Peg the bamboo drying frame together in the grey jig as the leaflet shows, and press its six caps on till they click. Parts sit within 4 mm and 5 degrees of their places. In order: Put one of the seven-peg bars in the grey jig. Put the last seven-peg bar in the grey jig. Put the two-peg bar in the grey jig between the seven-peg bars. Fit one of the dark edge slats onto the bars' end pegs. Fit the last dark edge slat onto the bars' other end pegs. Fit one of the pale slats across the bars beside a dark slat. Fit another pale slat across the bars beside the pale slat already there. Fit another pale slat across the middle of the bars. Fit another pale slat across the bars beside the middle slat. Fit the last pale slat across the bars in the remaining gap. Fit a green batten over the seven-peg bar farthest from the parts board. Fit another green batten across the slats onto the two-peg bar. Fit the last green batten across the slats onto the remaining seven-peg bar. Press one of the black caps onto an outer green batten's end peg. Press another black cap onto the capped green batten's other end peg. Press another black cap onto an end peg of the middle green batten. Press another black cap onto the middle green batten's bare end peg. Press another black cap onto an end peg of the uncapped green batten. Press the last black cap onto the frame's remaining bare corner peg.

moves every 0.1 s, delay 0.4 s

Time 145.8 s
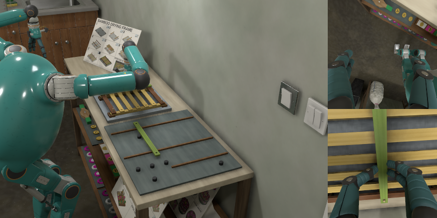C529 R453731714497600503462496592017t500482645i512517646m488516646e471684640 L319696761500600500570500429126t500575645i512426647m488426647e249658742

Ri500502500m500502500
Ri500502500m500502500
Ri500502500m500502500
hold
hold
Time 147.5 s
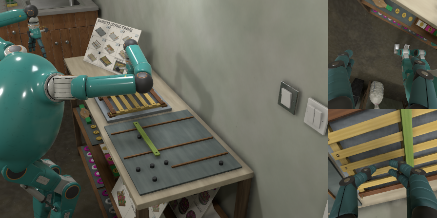C529 R459722688499600504491496599027t500477645i512522646m488522647e476678614 L319696761500600500570500429126t500575645i512426647m488426647e249658742

R511501451500518501500
R512500451499518500500
R512500451499518500500
R511500451500519500500
R511500451500519500500e460469461
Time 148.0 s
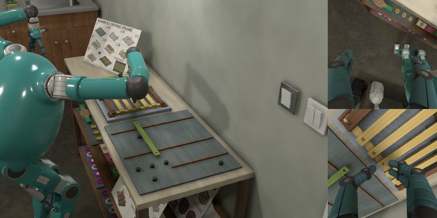C529 R466721658500600504528496596027t500477645i512522646m488522647e469668584 L319696761500600500570500429126t500575645i512426647m488426647e249657742

R512499451499518500500e459471468
R512499452500518501500e458473473
R512500452500518500500
R512500451500518500500
R512500451499518500500
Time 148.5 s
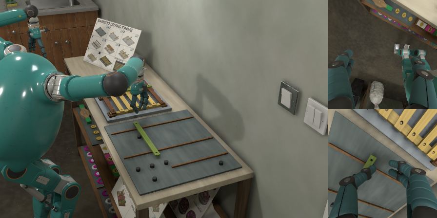C529 R472721631502600503559496580027t500477645i512522646m488522647e450651561 L319696761500600500570500429126t500575645i512426647m488426647e249658742

R512504452499519500500
R512509455500518500500
R508518467500516500500
R505526480499514500500
R503524491499510500500
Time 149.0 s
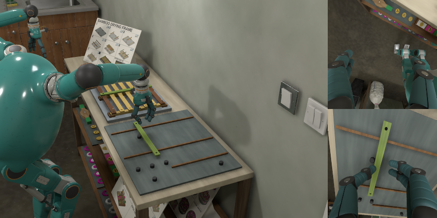C529 R479722605503600502583496555027t500477645i512522646m488522647e429640552 L319696762500600500570500429126t500575645i512426647m488426647e249658742

R501516497500506499500
R500507500
hold
hold
hold
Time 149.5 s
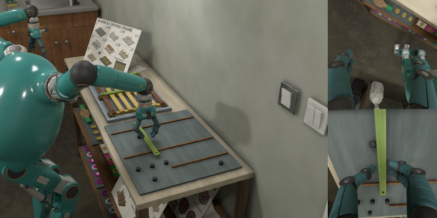C529 R481732597504600501592496539027t500477645i512522646m488522647e428638553 L319696762500600500570500429126t500575645i512426647m488426647e249658742

R500502500
R500504500
R500509500e505505499
R500512500
R500508501500500500500
hold
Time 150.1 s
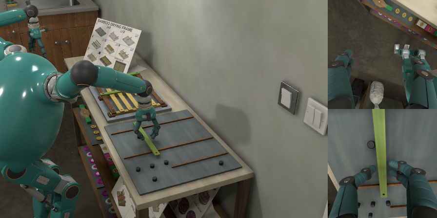C529 R481733597504600501592496538027t500477645i512522646m488522647e429639553 L319696761500600500570500429126t500575645i512426647m488426647e249658742

hold
hold
Rt500505500i500496500m500495500
hold
Rt500505500m500495500
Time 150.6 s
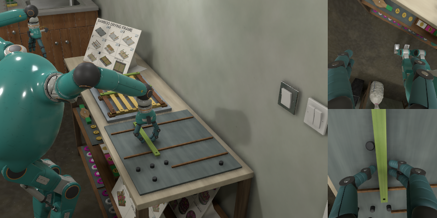C529 R481737597504600501592496538027t500477645i512522646m488522647e431640553 L319696761500600500570500429126t500575645i512426647m488426647e249658742

Rt500502500i500496501m500495500
Rt500499500m500500499
Ri500495500m500500499
Rt500511496i500494497m500491497
Rt500523490i500487494m500483494
Rt500530485i500481491m500478491
Ri500480491
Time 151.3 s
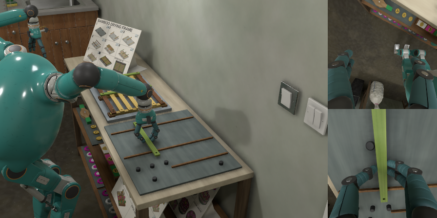C529 R481737597504600501592496538020t500480646i512517647m488518646e431640553 L319696761500600500570500429126t500575645i512426647m488426647e249658742

R500497500t500527486m500478491
R500492500
R500482500
R500471500
R499467504500496500500
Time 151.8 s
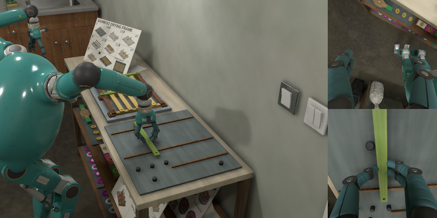C529 R481736597504600501592496538016t500484645i512516646m488516646e430640553 L319696761500600500570500429126t500575645i512426647m488426647e249658742

R498470512500490500500
R497478520500485500500
R496486526500482501500
R496492529500480501500
R496496530500480500500
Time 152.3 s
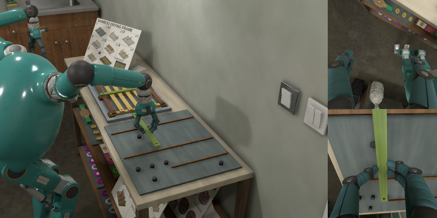C529 R480722599504600501589495545016t500484645i512516646m488516646e425638551 L319696761500600500570500429126t500575645i512426647m488426647e249658742

R496499531500481500500
R496500531500481500500
R496500531500481500500
R496500531500481500500
R496500531500481501500
